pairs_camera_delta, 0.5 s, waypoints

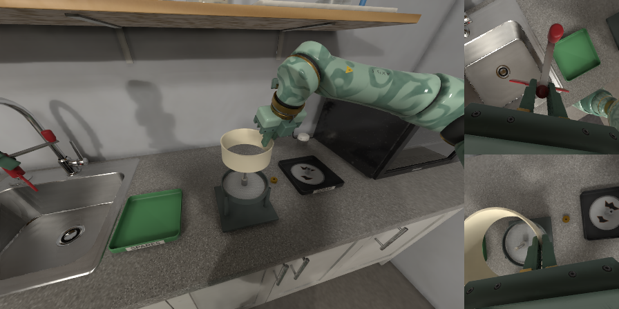R 103 -38 456, -13 54 83, 94 -20 27, 4. L -469 14 321, 16 60 79, 88 27 -39, 19. Base. Head -15 35. Camera 479, 0 -81 -58

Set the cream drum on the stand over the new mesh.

R: position x=+1 y=+59 z=+35 rotation rx=-0.4 ry=-0.1 rz=+0.1 grip=-4 | L: position x=+0 y=+0 z=+0 grip=-19 | base forward=+0 left=+0 turn_left=+0.0
